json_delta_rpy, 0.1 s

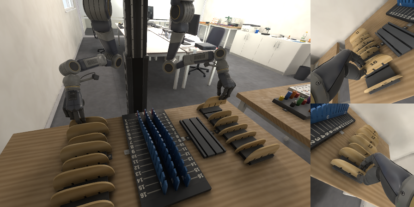R 306 -353 56, 3 0 -100, 100 -1 3, 14, tips 15 32 125, 23 61 125, 6 61 125, -10 40 66, -21 39 59. L 365 386 105, 3 0 -100, -100 1 -3, 1, tips 15 -39 124, 24 -55 125, 6 -55 125, -10 -40 61, -21 -40 55. Base. Camera 877 -217 517, -76 30 -58, 33 94 6

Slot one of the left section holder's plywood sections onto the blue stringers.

{"left": {"position": {"x": 1.5, "y": -12.6, "z": 18.3}, "grip": 0.00, "little": {"little_x": -0.3, "little_y": -0.2, "little_z": -1.3}}}
